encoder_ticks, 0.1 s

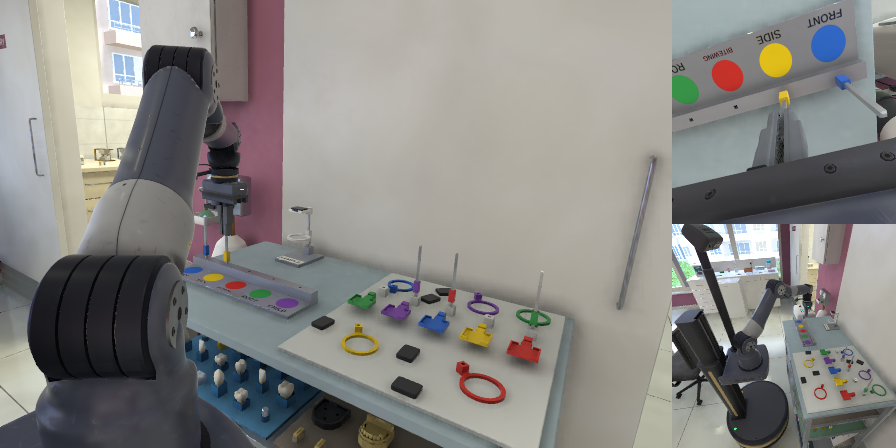R joints -39 54 47 0 79 39, 528 380 123, 0 0 -100, -1 100 0, 4. Torso joints 492. Base. Camera -121 -366 383, 81 53 -24, 55 -83 4
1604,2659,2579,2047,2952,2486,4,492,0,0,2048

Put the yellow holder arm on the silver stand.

1604,2660,2579,2047,2952,2487,28,492,0,0,2048
